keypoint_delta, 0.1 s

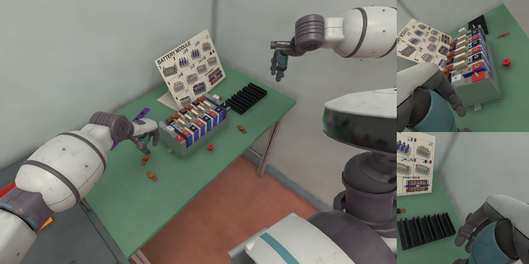R 315 549 797, 0 100 0, 6 0 100, 21, tips 21 37 154, 34 79 155, 9 79 155. L -195 691 538, -1 100 1, -42 1 -91, 11, tips 21 -36 153, 23 -80 155, 9 -54 93. Base. Camera 850, -1 75 66, 100 2 0

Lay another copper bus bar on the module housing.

R500501501500501495501501504t500500500i500500500m500500500 L484548474497500495509501498t499499500i500500500m500500500 B500500500
